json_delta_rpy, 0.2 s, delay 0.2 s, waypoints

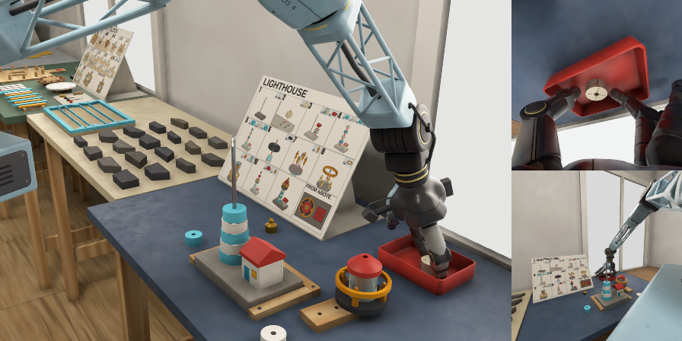R 670 -583 33, 25 -21 -94, 74 67 5, 52, tips 0 -41 176, 30 124 157, 0 34 178, -30 123 158. Camera -281 -840 576, 76 53 -37, 57 -82 0

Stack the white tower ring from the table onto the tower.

{"arm": {"position": {"x": -18.4, "y": -4.9, "z": 52.6}, "rotation": {"roll": -0.5, "pitch": -0.4, "yaw": -6.5}, "grip": 0.38, "thumb": {"thumb_x": 0.0, "thumb_y": -1.7, "thumb_z": 0.0}, "index": {"index_x": 0.0, "index_y": 0.1, "index_z": 0.0}, "middle": {"middle_x": 0.0, "middle_y": 5.0, "middle_z": 0.0}, "ring": {"ring_x": 0.0, "ring_y": 2.8, "ring_z": -1.9}}}
